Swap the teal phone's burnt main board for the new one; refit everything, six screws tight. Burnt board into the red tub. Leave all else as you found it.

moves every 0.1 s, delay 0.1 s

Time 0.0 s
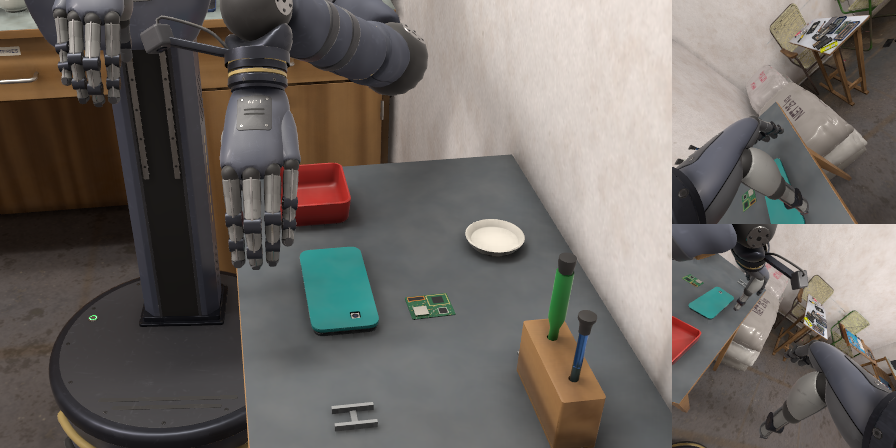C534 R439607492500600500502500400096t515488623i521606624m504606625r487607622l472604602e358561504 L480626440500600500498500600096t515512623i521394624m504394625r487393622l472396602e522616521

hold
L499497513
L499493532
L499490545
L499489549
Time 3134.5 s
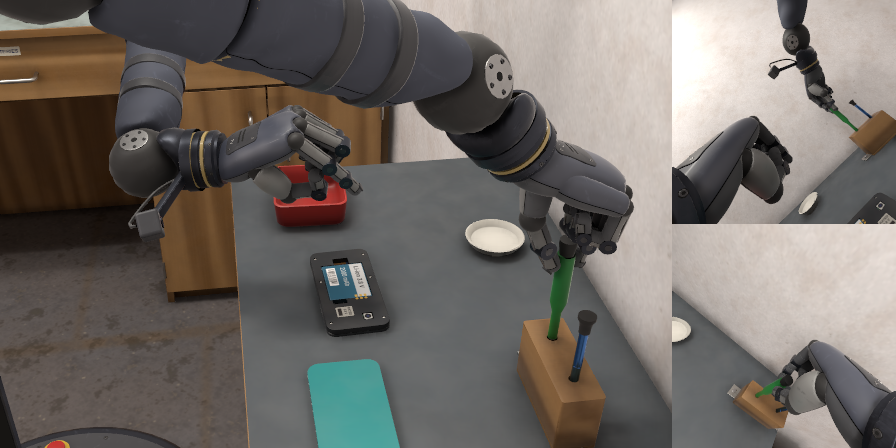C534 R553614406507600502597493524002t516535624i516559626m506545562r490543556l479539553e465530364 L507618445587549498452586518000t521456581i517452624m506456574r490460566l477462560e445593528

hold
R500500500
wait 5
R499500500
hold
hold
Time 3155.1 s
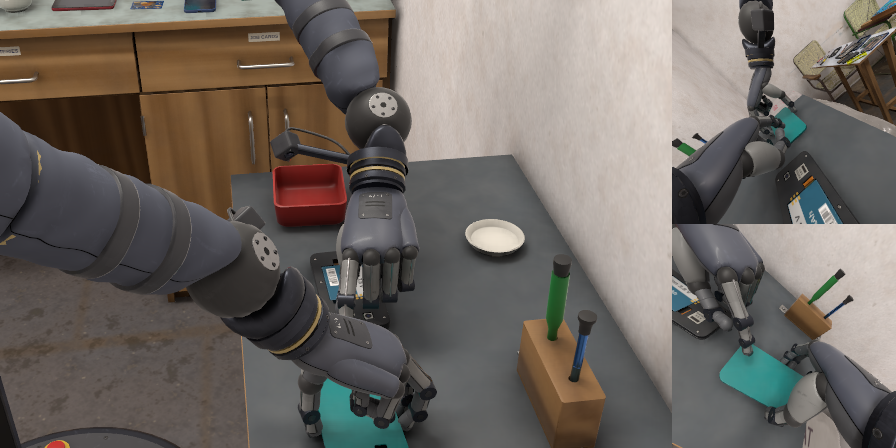C534 R508648392500600501598500518067t515506624i524588625m506588625r490542556l478541551e438547349 L509648426498594465505535594000t532422594i529390621m505460564r490463559l478462555e478568520

R500496500
R500496500
R500496500
hold
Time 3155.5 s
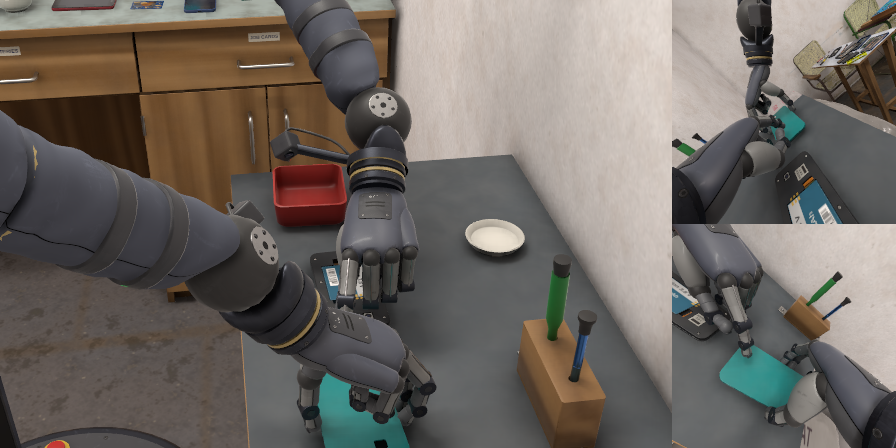C534 R507647393500600501598500518067t515506624i524588625m506588625r490542556l478541551e437546349 L509648426498594465505535594000t532422594i529390621m505460564r490463559l478462555e478568520

hold
hold
L501489505
L503479511
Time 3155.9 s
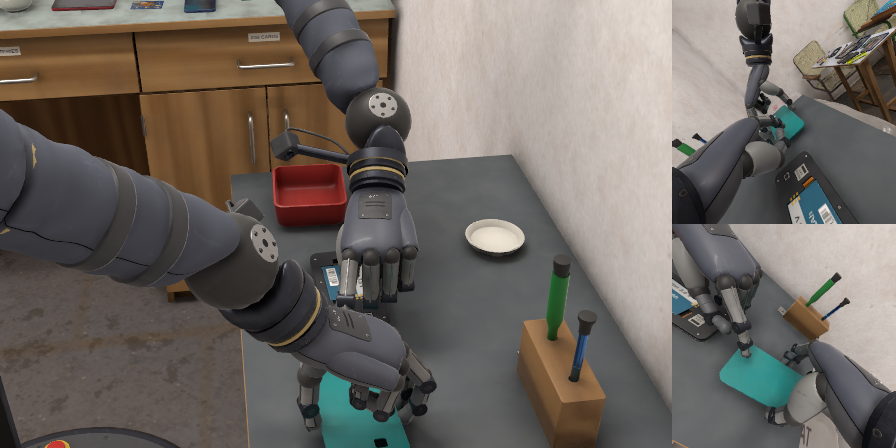C534 R507646392500600501598500518067t515506624i524588625m506588625r490542556l478541551e437545348 L509647426498594465505535594000t532422594i529390621m505460564r490463559l478462555e478568520

L506480523
L506487534
L507493541500499500500
L507496542
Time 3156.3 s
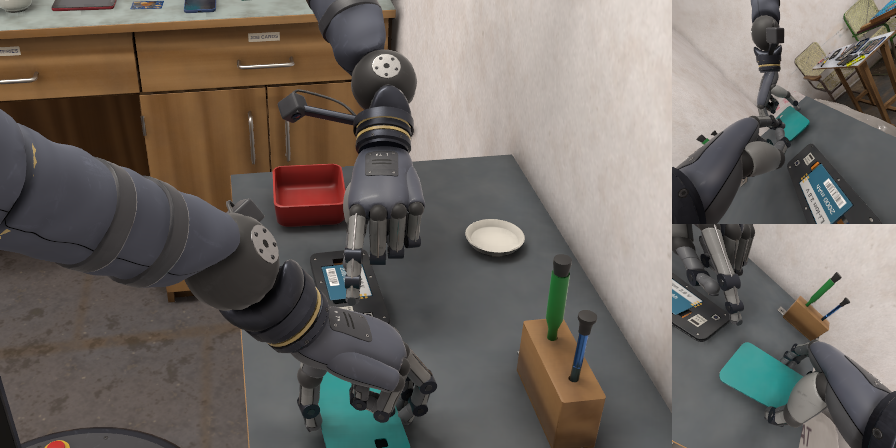C534 R508646392500600501598500518067t515506624i524588625m506588625r490542556l478541551e437545348 L511640437499594466505534594000t532422594i529390621m505460564r490463559l478462555e483562532

L507498542500499501500
L507498542
L508499543
L508499543500499500500
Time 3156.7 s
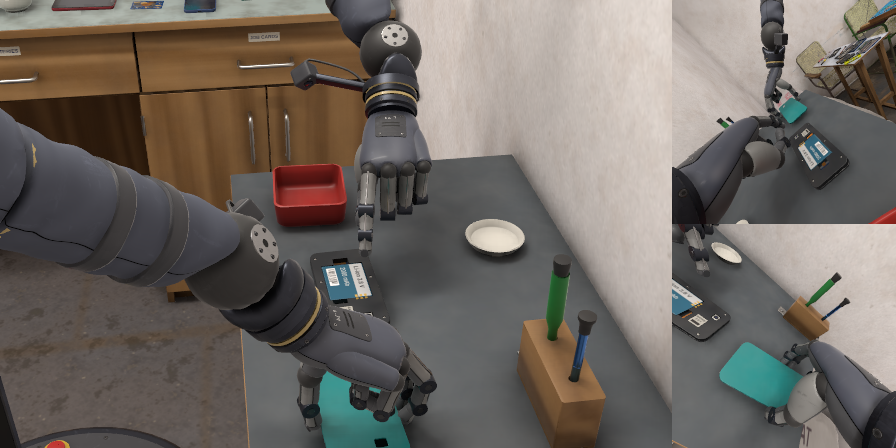C534 R508646392500600501598500518067t515506624i524588625m506588625r490542556l478541551e437545348 L515639455499594466503534594000t532422594i529390621m505460564r490463559l478462555e482560548

L507499543
L507499543
L507498543500499500500
L507498543
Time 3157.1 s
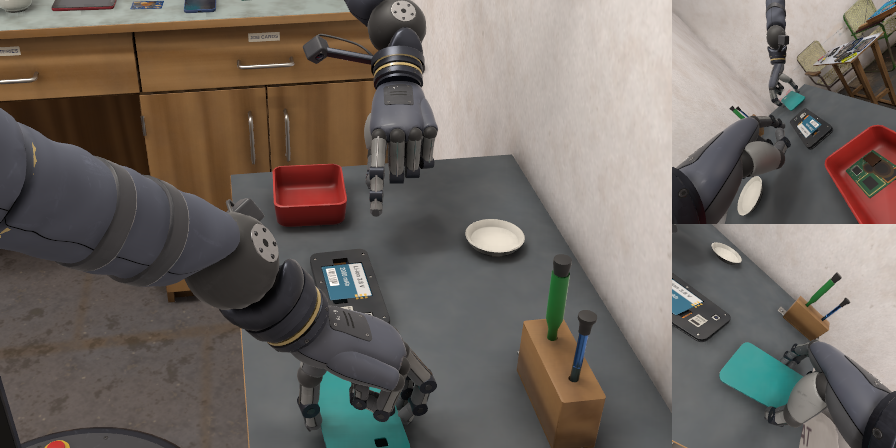C534 R508646393500600501598500518067t515506624i524588625m506588625r490542556l478541551e437545348 L519638474500594465502535594000t532422594i529390621m505460564r490463559l478462555e479559560

L507499543
L508499540500499501500
L505499525
hold
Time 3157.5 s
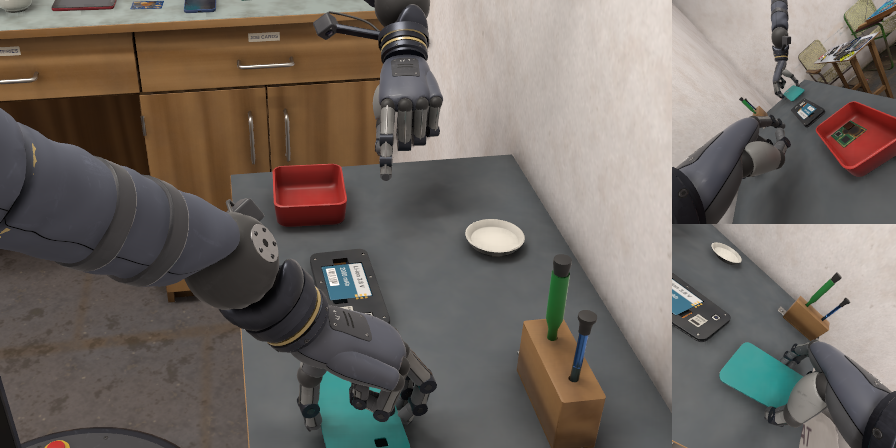C534 R508646393500600501598500518067t515506624i524588625m506588625r490542556l478541551e437545348 L522638491500594465501535594000t532422594i529390621m505460564r490463559l478462555e475557570

hold
hold
hold
R500498502
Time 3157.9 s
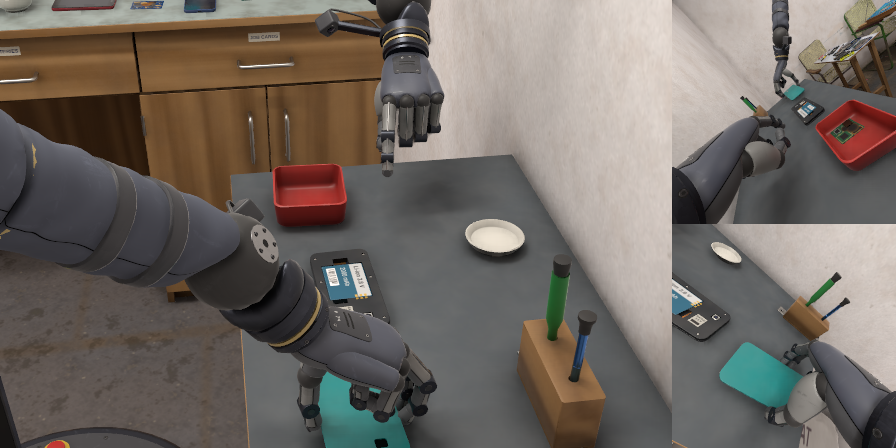C534 R508646392500600501598500518067t515506624i524588625m506588625r490542556l478541551e437545348 L522638491500594466501534594000t532422594i529390621m505460564r490463559l478462555e475556571

R499497505
R499497508
R499497512
R500497516e507501504
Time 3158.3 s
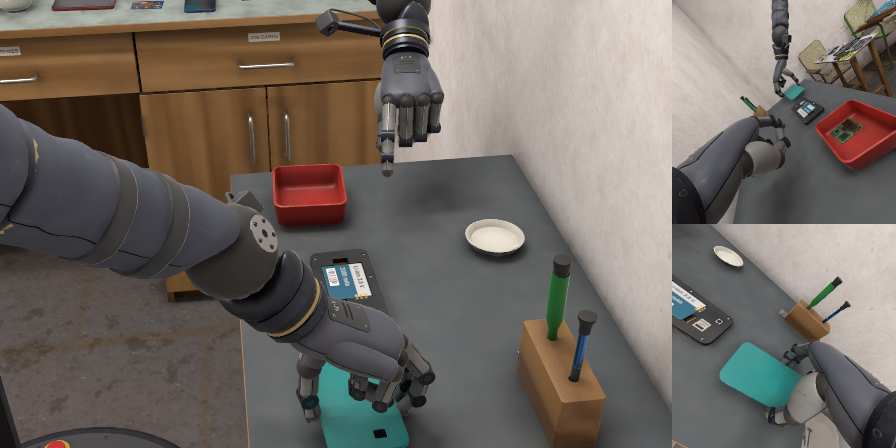C534 R507645395500600501598500518067t515506624i524588625m506588625r490542556l478541551e438545349 L522638491500594466501534594000t532422594i529390621m505460564r490463559l478462555e475556571

R500497519501501500500e508502505
R500497523
R498499525501500501500
R499499528
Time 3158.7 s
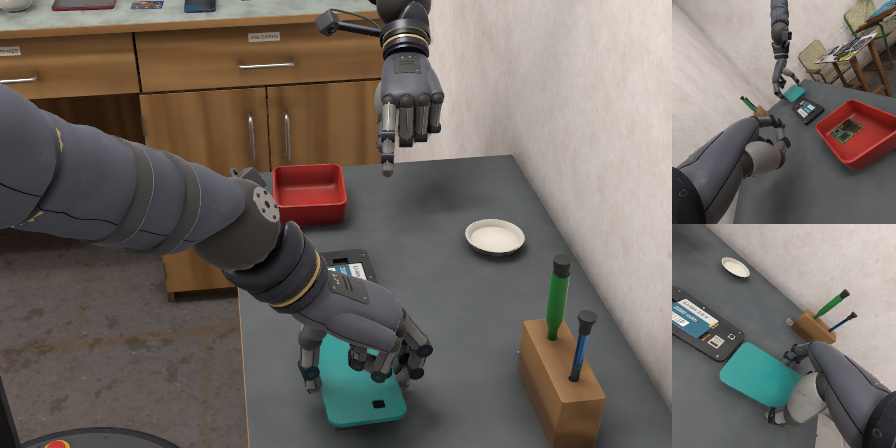C534 R507644404500600501599500517067t515506624i524588625m506588625r490542556l478541551e440547350 L522638491500594466501534594000t532422594i529390621m505460564r490463559l478462555e475556571

R499499529501500501500
R499499530
R499500530501500501500
R499500531e513508513
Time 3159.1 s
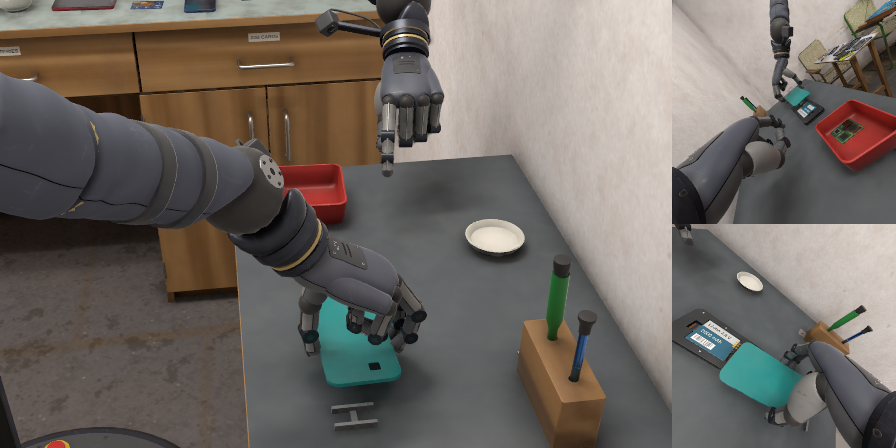C534 R507644418498600503599501517067t515506624i524588625m506588625r490542556l478541551e446552356 L522638491500594466501534594000t532422594i529390621m505460564r490463559l478462555e475556571

R499500529501501500500e513508514
R499500528501501500500
R499502526501500501500
R499502523501500501500
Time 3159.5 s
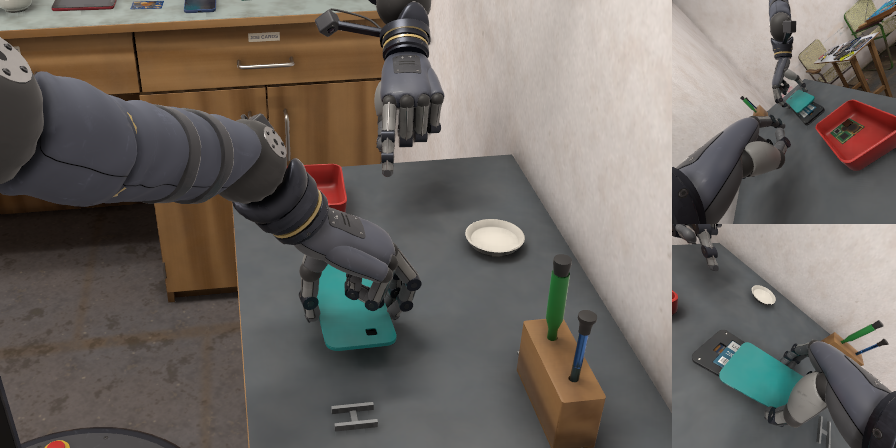C534 R507644430497600505599502516067t515506624i524588625m506588625r490542556l478541551e451555362 L522638491500594466501534594000t532422594i529390621m505460564r490463559l478462555e475556571

R499502520
R499502517501500500500
R500502514
R500503510
